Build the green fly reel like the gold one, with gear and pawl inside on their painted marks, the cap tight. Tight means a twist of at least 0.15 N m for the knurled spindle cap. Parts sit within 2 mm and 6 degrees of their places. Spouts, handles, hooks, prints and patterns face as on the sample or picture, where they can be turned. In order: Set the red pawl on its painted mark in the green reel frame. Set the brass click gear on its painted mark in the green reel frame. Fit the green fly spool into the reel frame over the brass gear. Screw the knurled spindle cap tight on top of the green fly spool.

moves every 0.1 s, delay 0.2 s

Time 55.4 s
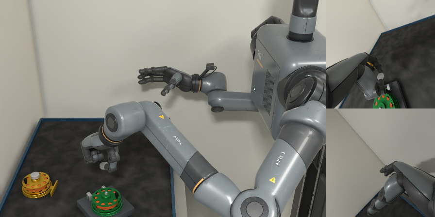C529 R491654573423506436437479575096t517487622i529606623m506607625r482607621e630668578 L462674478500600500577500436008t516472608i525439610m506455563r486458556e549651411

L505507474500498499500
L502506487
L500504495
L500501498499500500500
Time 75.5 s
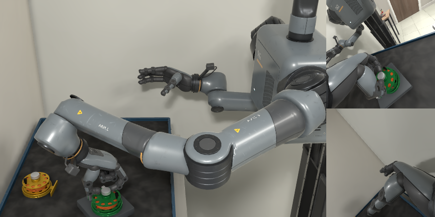C529 R491654573423506437437479575096t517487622i529606623m506607625r482607621e630668578 L464680466500600500414500448011t517474608i526435609m506456569r487459561e522625425

L500500501500495500500m500500503r500500503
L500501500500475500500t500501500m500500504r500500504
L499501499500456500500m500500504r500500504
L499500497501447500500m500500503r500500503e531500463
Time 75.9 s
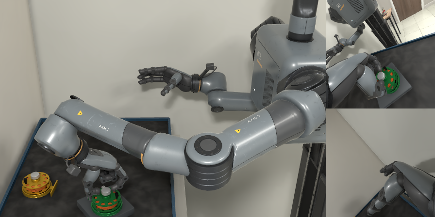C529 R491654574423506436437479575096t517487622i529606623m506607625r482607621e630668578 L464680466500600500418499442013t517474607i526433609m506456571r487460563e522625425

L499499498501445500500
L500499499501444500500
L500499500501445500500m500500501
L500499499501448500500
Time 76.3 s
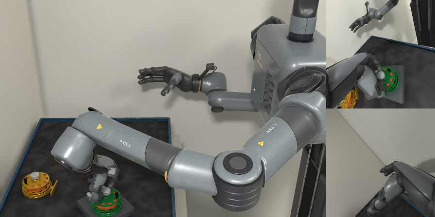C529 R491654573423506436437479575096t517487622i529606623m506607625r482607621e630668578 L463680465500600499482499402014t517475607i526433609m506456574r487460566e534625411

L500500498501451501500t500499501i500502500
L501500499501453501500t500496501i499505500
L502501500501456501500e520497490
L502500501501464501500t500496500i500500499e515513495
